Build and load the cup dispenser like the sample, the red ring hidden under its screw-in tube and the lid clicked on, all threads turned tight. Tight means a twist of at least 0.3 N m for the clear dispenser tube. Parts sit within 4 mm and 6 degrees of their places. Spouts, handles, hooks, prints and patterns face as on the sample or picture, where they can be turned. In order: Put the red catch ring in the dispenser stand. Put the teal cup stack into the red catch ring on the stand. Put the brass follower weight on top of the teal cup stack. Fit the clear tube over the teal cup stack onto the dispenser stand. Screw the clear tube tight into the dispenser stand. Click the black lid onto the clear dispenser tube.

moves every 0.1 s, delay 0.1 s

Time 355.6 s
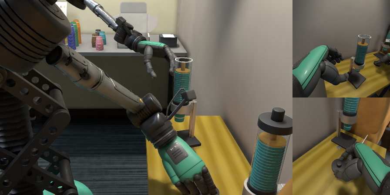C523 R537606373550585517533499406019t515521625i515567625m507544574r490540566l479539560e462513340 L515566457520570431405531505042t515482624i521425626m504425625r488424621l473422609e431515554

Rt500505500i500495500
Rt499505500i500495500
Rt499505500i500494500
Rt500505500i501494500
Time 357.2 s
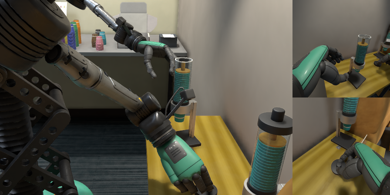C523 R537605373550585517533499406005t515531624i516557626m507544566r490541559l479540553e462512340 L515566457519570431405531505042t515482624i521425626m504425625r488424621l473422609e431515554

Rt503522492i504480491m500500497r500501498l500501498
R500499500t500522492m500501498
R500493500
R501484500500499500500t498522492i504479491m500501499r500502499l500501500
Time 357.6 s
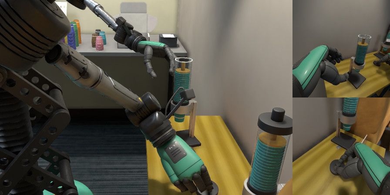C523 R537605373550585517533499406005t520531624i516557625m507545563r490542556l478541551e462512340 L515566457519570431405531505042t515482624i521425626m504425625r488424621l473422609e431515554

R502472501500497500500
R503462503500495500500
R506453507500493500500
R507448512500492500500
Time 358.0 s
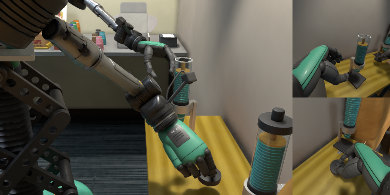C523 R538593374549585519537499407005t518531624i516557626m507546563r490544556l478542551e462504337 L515566457519570431405531505042t515482624i521425626m504425625r488424621l473422609e431515554

R508445518500492500500
R508446524500492500500
R507448529500492500500
R505451533500492500500t499521493
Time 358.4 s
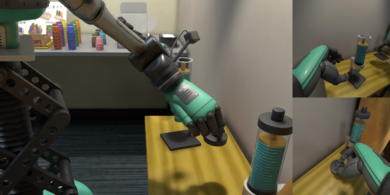C523 R541571382547585524547499412005t518531624i516557626m507546563r490544556l478542551e463490335 L515566457519570431405531505042t515482624i521425626m504425625r488424621l473422609e431515554

R502454536500491500500
R500456540501491500500
R498458542501491500500
R495460544500492500500
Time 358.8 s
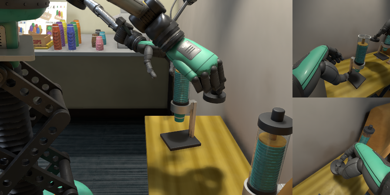C523 R541553397543585530557499418005t516531625i516557625m507546563r490544556l478542551e463487335 L515566457519570431405531505042t515482624i521425626m504425625r488424621l473422609e431515554

R492463545500492500500
R488465546500492500500
R484469546500492500500
R479475545500492500500e521534523
